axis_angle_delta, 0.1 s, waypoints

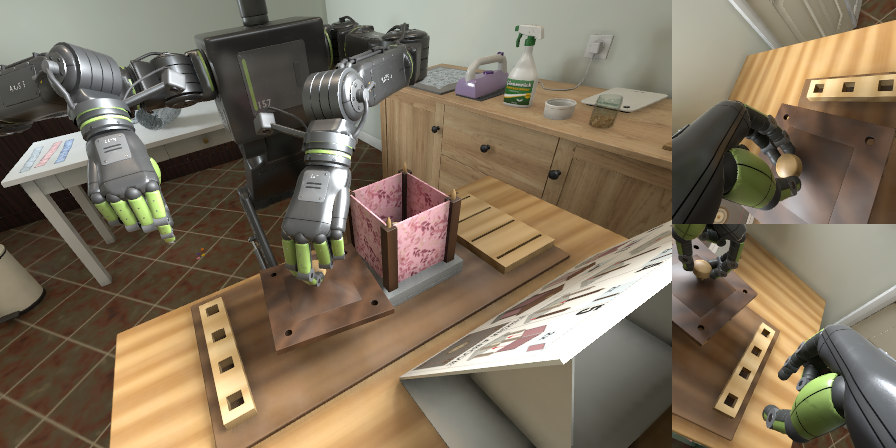R 452 -319 1028, 0 0 -100, 100 -1 0, 17, tips 15 24 125, 15 69 125, 6 43 74, -10 40 66, -22 39 60. L 588 -152 968, 0 0 -100, -67 75 0, 18, tips 13 -31 125, 22 -65 125, 4 -63 123, -10 -40 65, -21 -39 58. Base. Camera 911 -247 1277, -75 31 -59, 46 88 -12

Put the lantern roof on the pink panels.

right position: -0.1 -0.1 0.0; gripper: 1.7; thumb: 0.0 -0.1 0.0; index: 0.0 0.0 0.0; middle: 0.0 0.0 0.0; ring: 0.0 0.0 0.0; little: 0.0 0.0 0.0
left position: -0.8 2.6 14.5; rotation: -0.36 0.08 -0.93 1.2; gripper: 0.4; thumb: 0.0 -1.8 -0.5; index: -0.1 0.8 -0.2; middle: 0.0 0.8 -0.3; ring: 0.0 0.0 0.0; little: 0.0 0.0 0.0
base: 0.0 0.0 0.0
